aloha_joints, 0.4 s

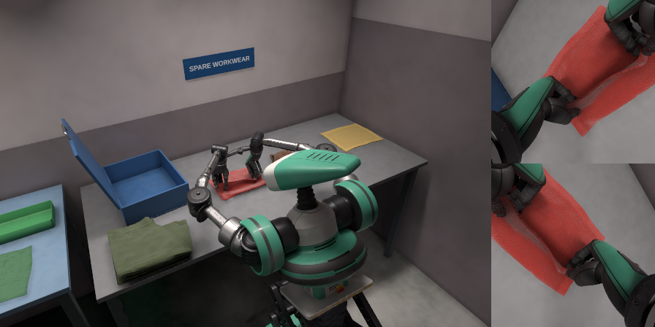R joints 118 20 -91 64 -89 87 -146, 646 -75 32, -46 -8 -88, 87 15 -47, 0, tips 17 40 124, 23 54 127, 5 51 123, -13 47 122, -27 48 109. L joints 116 23 -87 65 86 -89 34, 648 96 30, -46 7 -89, -88 12 46, 0, tips 15 -36 125, 22 -50 126, 3 -51 126, -12 -47 122, -28 -49 109. Torso joints 91. Base. Camera -552 556 1003, 75 -36 -55, -46 -89 -4
[2.017, 0.401, -1.512, 1.140, 1.508, -1.560, 0.596, 0.00, 0.015, -0.036, 0.125, 0.022, -0.050, 0.126, 0.003, -0.051, 0.126, -0.012, -0.047, 0.122, -0.028, -0.049, 0.109, 2.063, 0.349, -1.587, 1.109, -1.561, 1.524, -2.550, 0.00, 0.017, 0.040, 0.124, 0.023, 0.054, 0.127, 0.005, 0.051, 0.123, -0.013, 0.047, 0.122, -0.027, 0.048, 0.109, 0.091, 0.000, 0.000, 0.000]

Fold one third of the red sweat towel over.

[2.012, 0.418, -1.513, 1.170, 1.495, -1.541, 0.609, 0.00, 0.019, -0.070, 0.108, 0.018, -0.030, 0.116, 0.005, -0.041, 0.120, -0.012, -0.047, 0.122, -0.028, -0.049, 0.109, 2.060, 0.370, -1.587, 1.145, -1.575, 1.500, -2.533, 0.00, 0.020, 0.071, 0.108, 0.019, 0.033, 0.117, 0.005, 0.045, 0.121, -0.012, 0.047, 0.122, -0.027, 0.048, 0.109, 0.091, 0.000, 0.000, 0.000]
